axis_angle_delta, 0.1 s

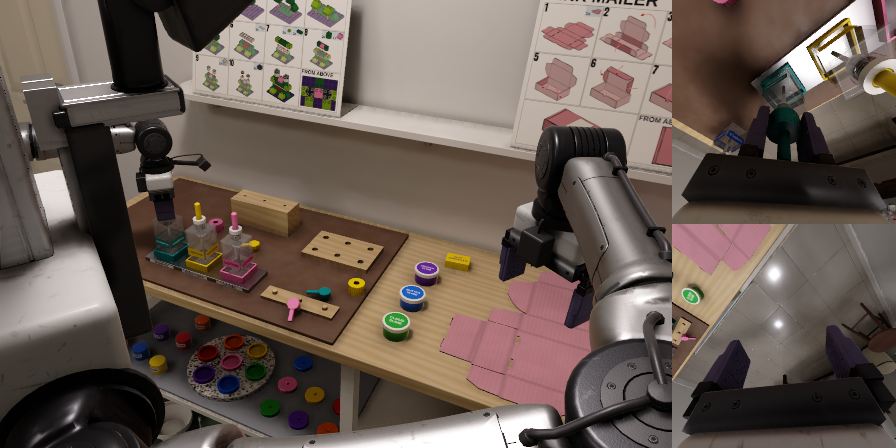R 560 -187 327, 0 0 -100, 0 -100 0, 94. L 271 597 139, 0 0 -100, -21 -98 0, 35. Base. Camera 70 -513 728, 44 74 -51, 87 -50 1

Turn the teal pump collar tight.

right position: 0.0 0.0 0.0
left position: 0.1 0.0 0.0; rotation: 0.00 0.00 -1.00 29.0; gripper: 3.1
base: 0.0 0.0 0.0
